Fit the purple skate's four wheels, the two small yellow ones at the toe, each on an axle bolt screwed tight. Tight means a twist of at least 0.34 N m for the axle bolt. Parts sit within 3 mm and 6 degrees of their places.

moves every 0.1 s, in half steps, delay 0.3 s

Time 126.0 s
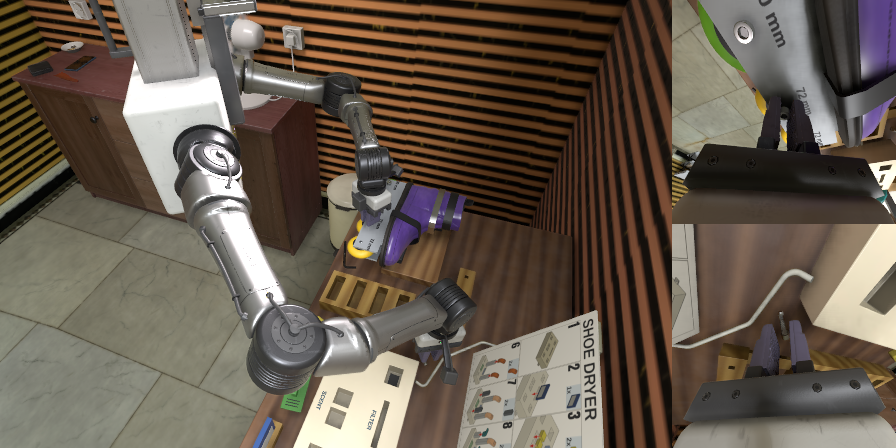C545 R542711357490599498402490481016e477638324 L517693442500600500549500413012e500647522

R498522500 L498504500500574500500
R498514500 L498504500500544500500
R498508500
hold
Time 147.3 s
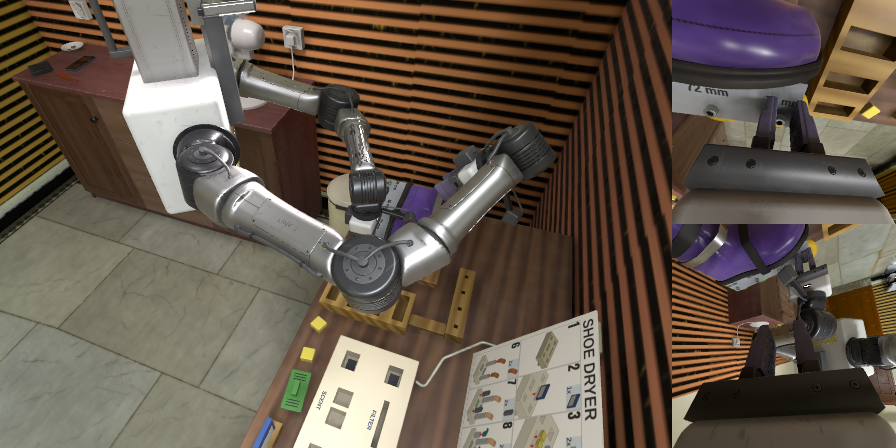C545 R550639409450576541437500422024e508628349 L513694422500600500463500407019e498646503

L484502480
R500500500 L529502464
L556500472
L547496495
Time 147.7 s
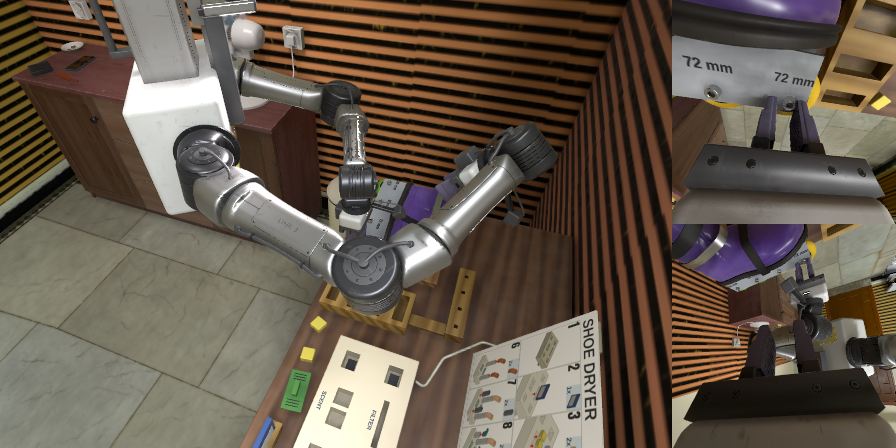C545 R550639409450576541437500423024e508628348 L506693426501600499463500407019e499646508

L514498520
L468500538
L444502528
L451504507
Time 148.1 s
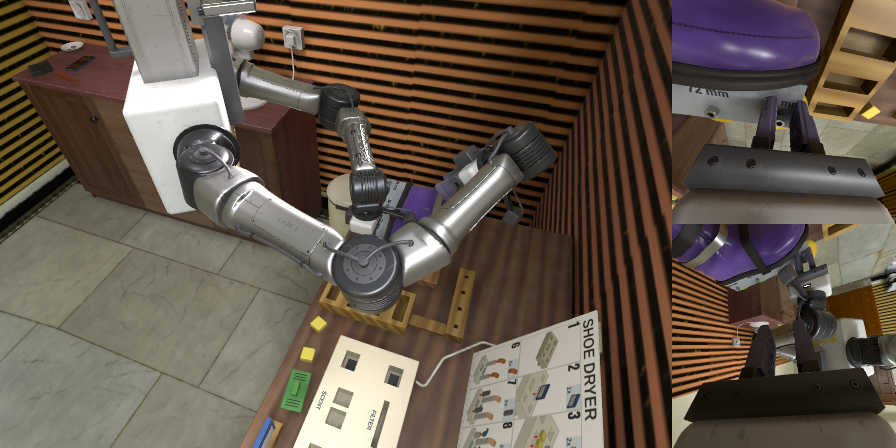C545 R551639409450576541437500422024e508628349 L513693422500600500462500407019e498645503

L484502480
L529502464
L556498472
L548496495
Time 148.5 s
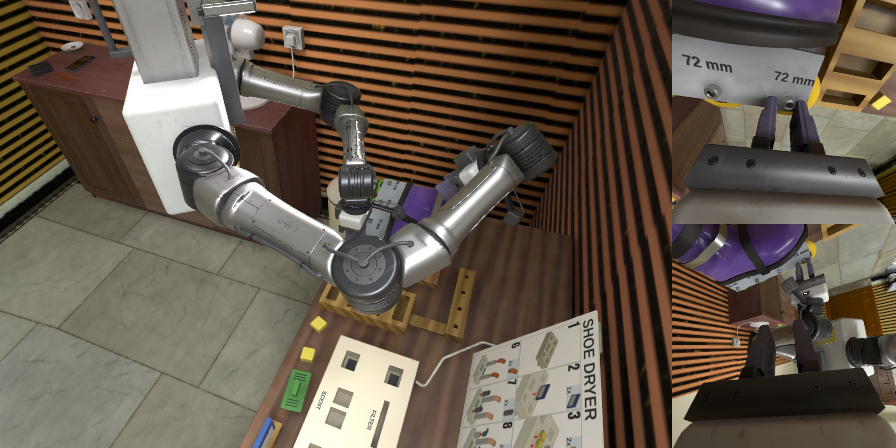C545 R550639410450576541437500423024e508628348 L506693426501600499463500407019e499647508

L520498517
L489500528
L472502520
L477502509
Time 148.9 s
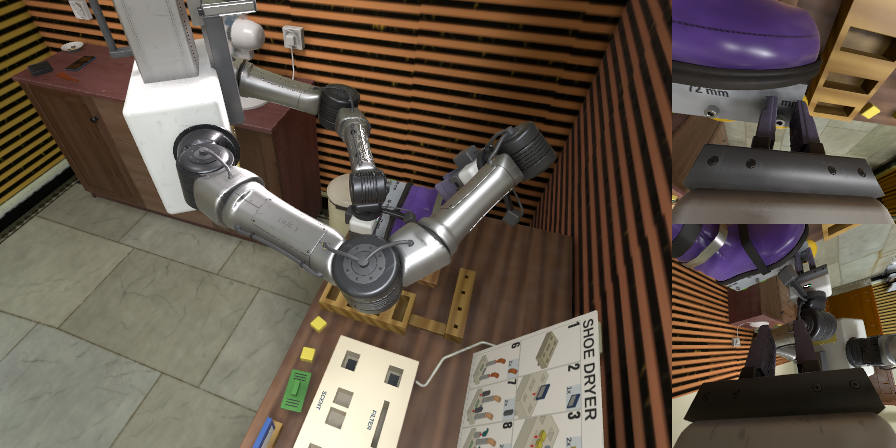C545 R551639409450576541437500422024e508628349 L513693422500600500462500407019e498646503

L488502497
L495502495
hold
hold
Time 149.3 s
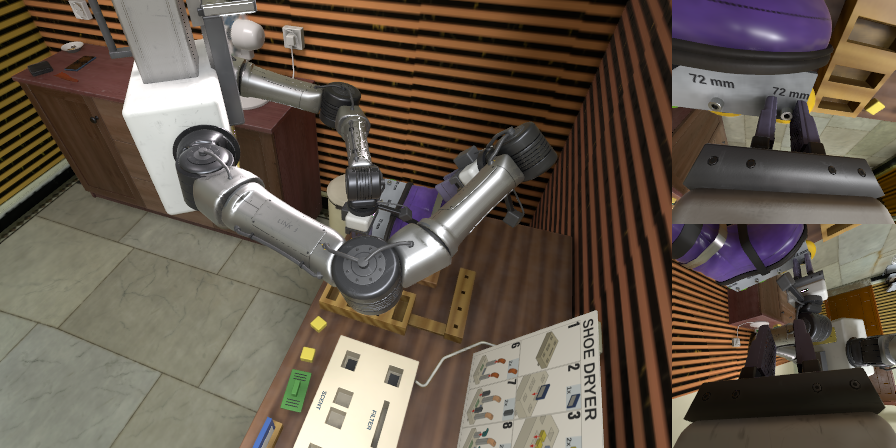C545 R550639409450576541437500423024e508628348 L510693425500600499462499407019e499646507

hold
L500494502500496500503
L497486503498488500500
L496482509494470501500
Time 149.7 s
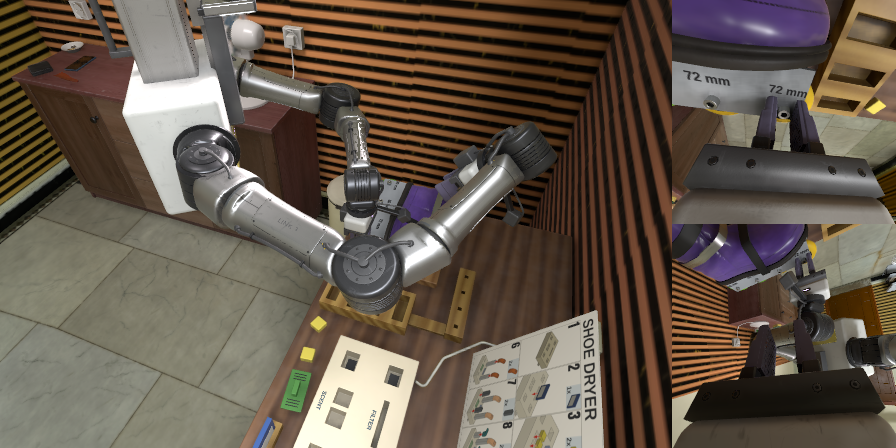C545 R550639409450576541437500422024e508628349 L509694424500600500462500407019e499646506

L492482517492452500500
L488486524487432503500
L483492527485416504500
L485496529484406508500e495532554
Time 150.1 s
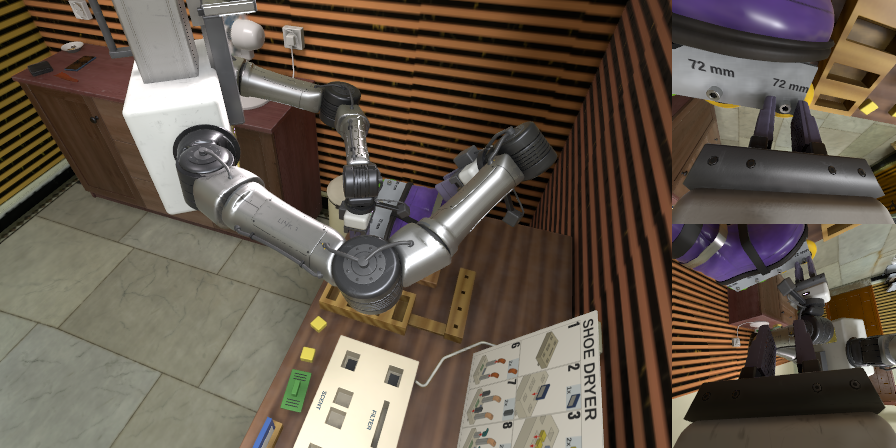C545 R550639409450576541437500422024e508628348 L509691425500600498472498404022e499646507

L482500531483404512500e491538555
L484500531480404514500
L482502531481404518500
L482500531480404522500
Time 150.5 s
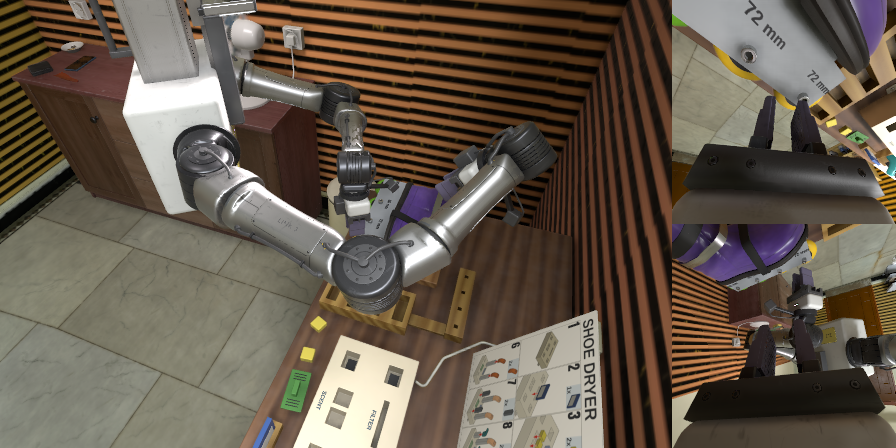C545 R550639409450576541437500422024e508628348 L506689431501599488529488405022e499652517

L482500531480404524500
L483502529481406526500
L483504527480408530500
L486504525479408534500
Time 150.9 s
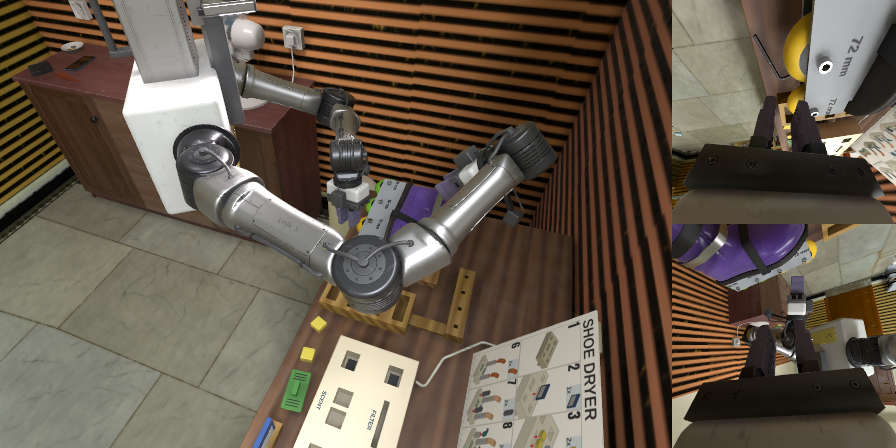C545 R550639409450576541437500422024e508628348 L502689437502597475584485448022e495662528

L488506524479408536500
L491510520480410538500
L492512517479412542500
L493512513479414544500
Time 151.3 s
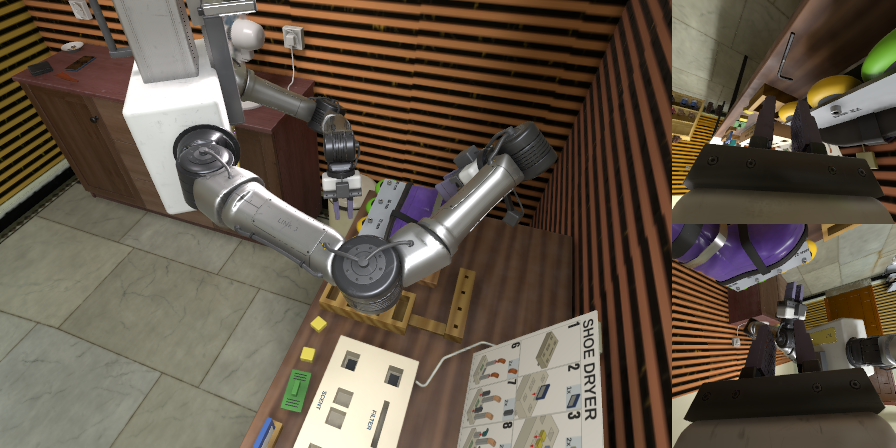C545 R550639409450576541437500423024e508628348 L499689443503593462599502514022e487675537

L494514509478416546500
L496516507478418548500
L499520506477418552500
L499520504478420556500
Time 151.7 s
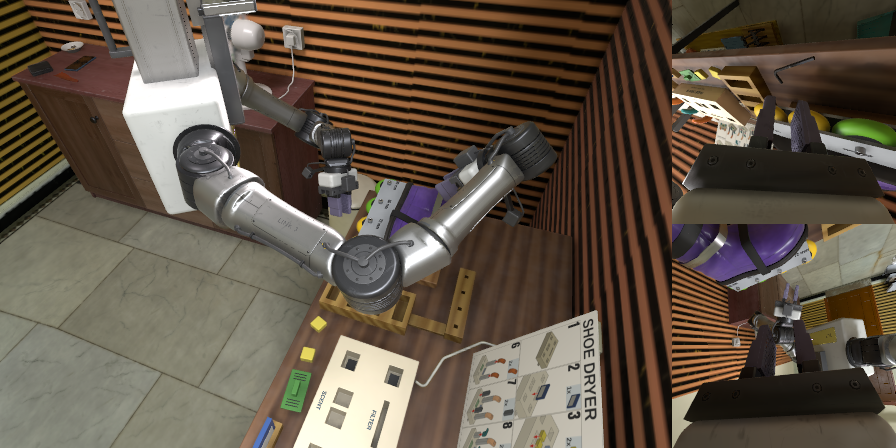C545 R551639409450576541437500422024e508628348 L497691447504587451566534567022e476688540

L500520502478422558500
L502522500478424558500
L502524499477426560500
L503524497476428564500
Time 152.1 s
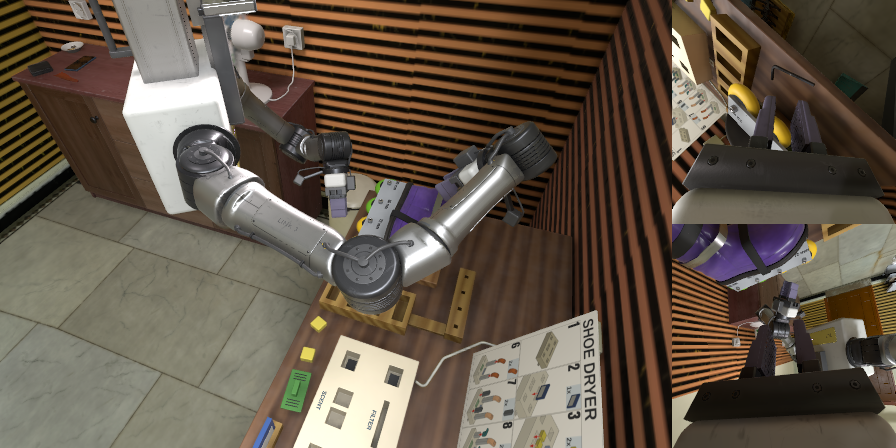C545 R550639410450576541437500422024e508628348 L497695448505580440502560580022e462701538

L505524495476430566500
L505526495477434569500
L505526495477438569500
L503522497479446563500
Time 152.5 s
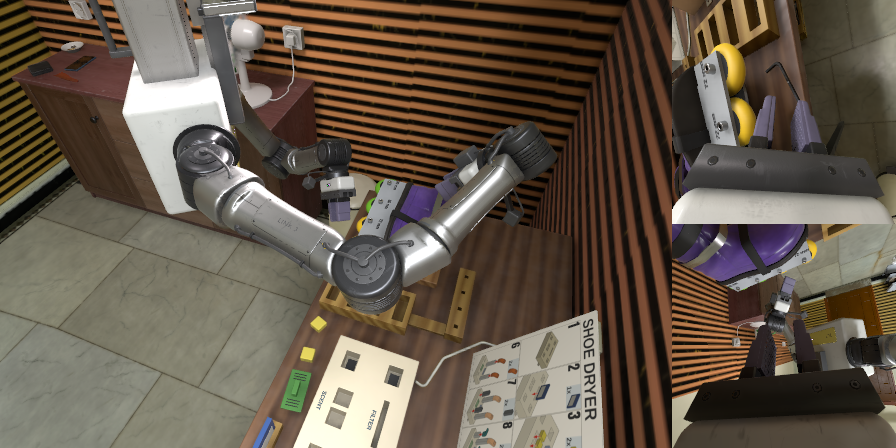C545 R550639410450576541437500422024e508628348 L497700448506571430437557552022e447711531

L503518497483454553500
L502514499488468540500
L502508499492480525500
L502502499497490512500
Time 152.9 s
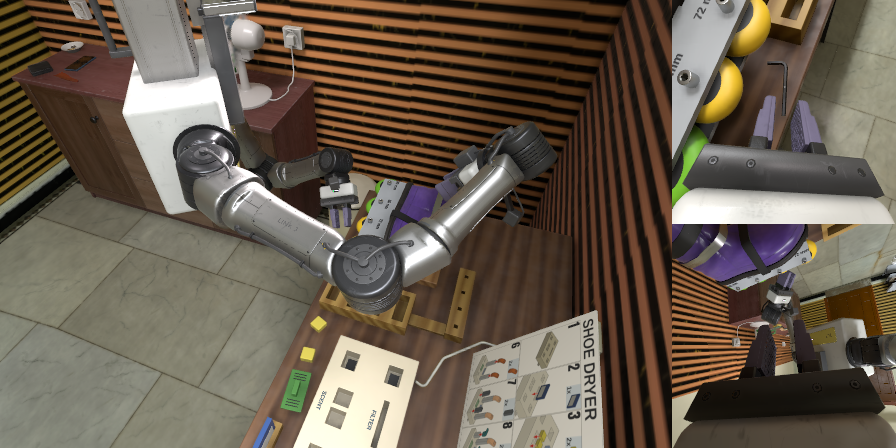C545 R550639409450576541437500422024e508628348 L498705447507562422403521508022e433716520

hold
L500500500
hold
L500502500500502500497
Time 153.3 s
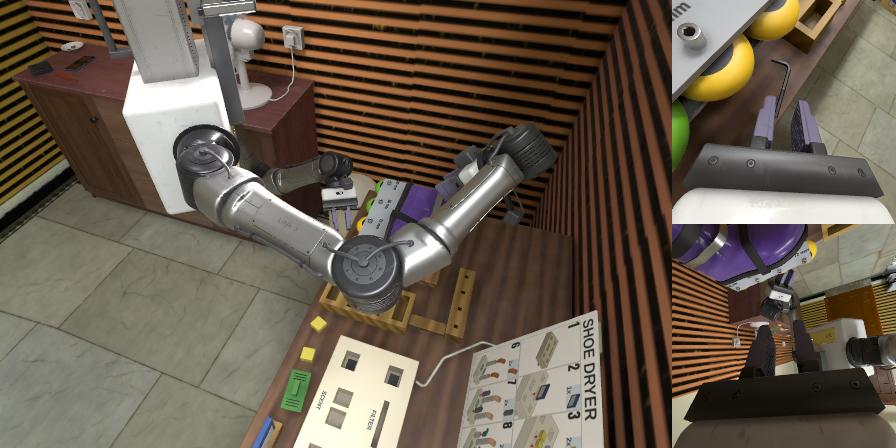C545 R550639409450576541437500422024e508628348 L499707447508558419400500490022e428717514

L502506500
L504512499
L505522497
L505532495500502500500
L504532493
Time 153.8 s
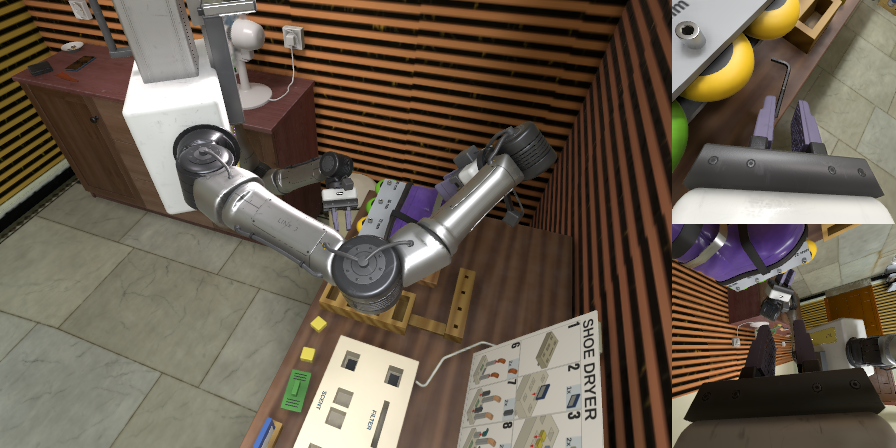C545 R550639409450576541437500422024e508628348 L499708447507558419400500491022e429717514

L502526490
L501516486
L502510484
L503504488
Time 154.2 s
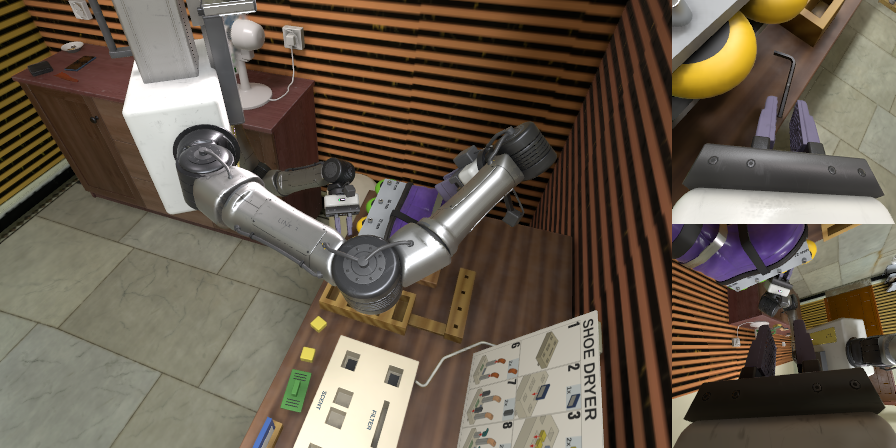C545 R550639409450576541437500422024e508628348 L500713446506558419400500492019e428717515

L501502494
hold
L499500498
hold
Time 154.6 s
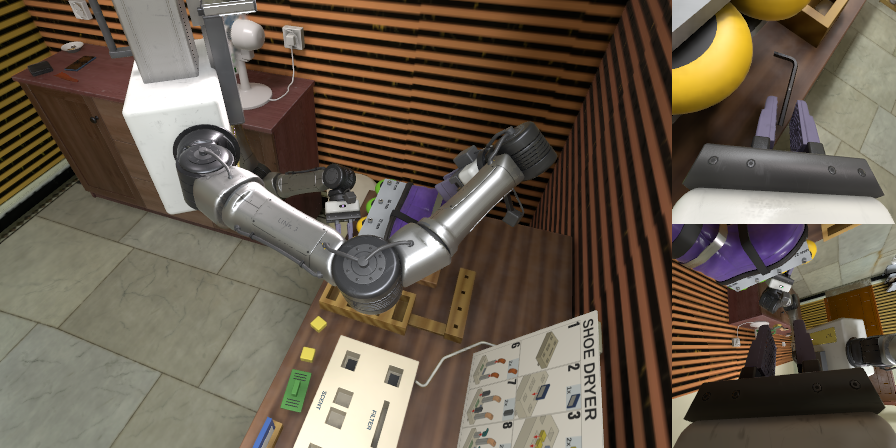C545 R550639409450576541437500422024e508628348 L500716443506558419400500492019e428717513

hold
L500500500500500500481
hold
hold
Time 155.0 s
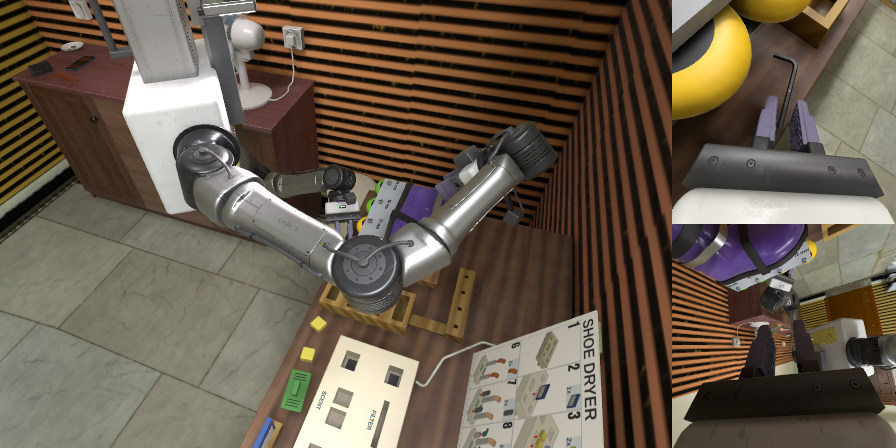C545 R550639409450576541437500422024e508628348 L500716443507558419400500492019e428717513

hold
hold
hold
L500500502
R494504509502502499500 L499498504
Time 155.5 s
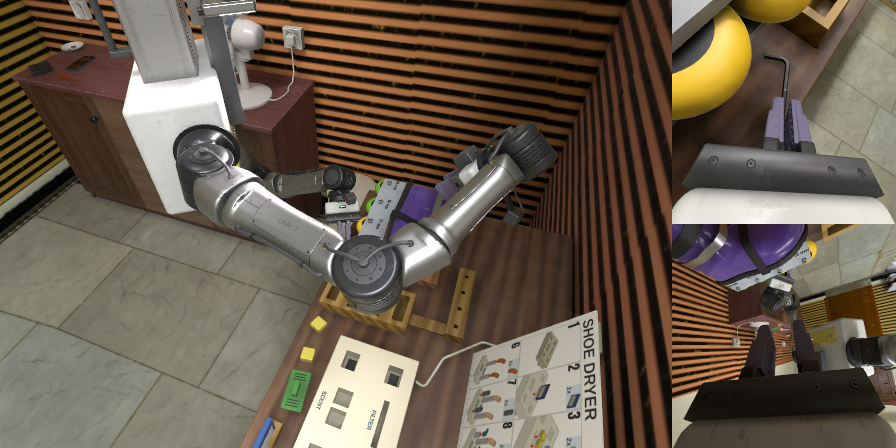C545 R550639409450576541437500422024e508628348 L500716443507558419400500492006e428717513

R487510519505502497500 L498494510499502498500
R477518536506504493500 L491484512500506492500
R467526552509504490500 L486472515502512484500
R456534570514506487500 L480456514504522466500
R447538582516508483500 L479446511506534448500
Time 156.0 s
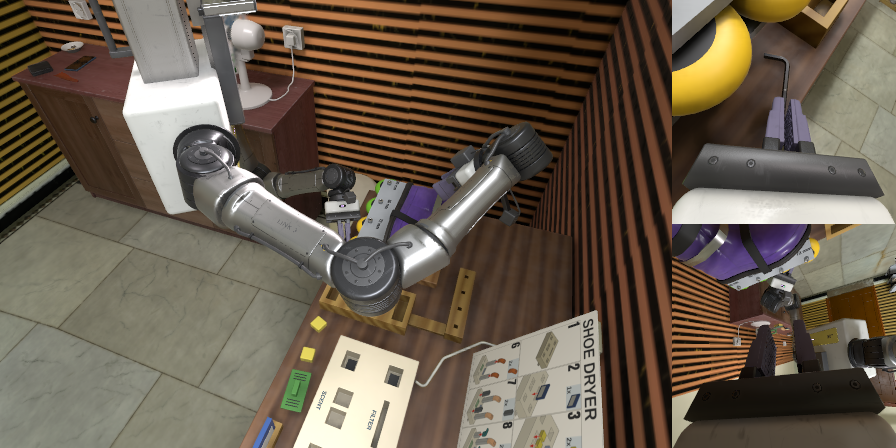C545 R549640411451576543436502423024e507629348 L500715443506558419400500492005e427717513

R444542585516508483500 L481444510510548433500
R446544586518508484500 L486446507512556425500
R453546583519508482500 L492448506512560418500
R458546578519508482500 L496450507512562416500
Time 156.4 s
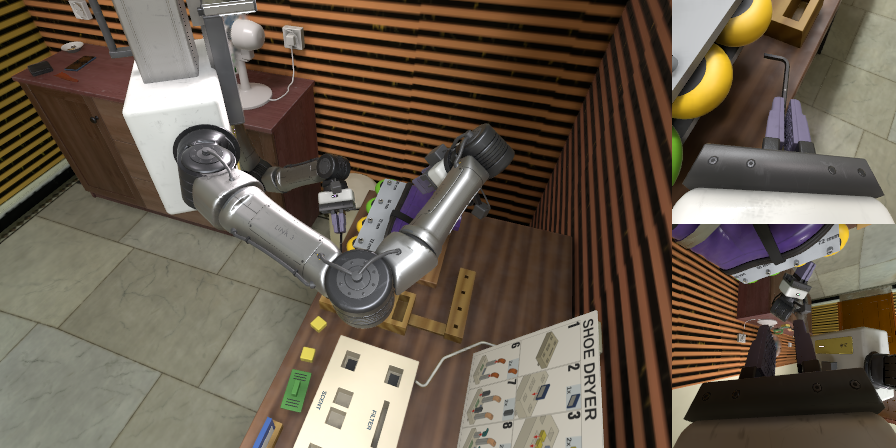C545 R541646425461577551434515426024e504633345 L496707446508559420403524508005e429717520

R468542564516506485500 L496452509514562417500
R479536551513506489500 L500452510514562419500
R488524534508504492500 L503454511514562419500
R493516519505502495500 L505456512516564419500
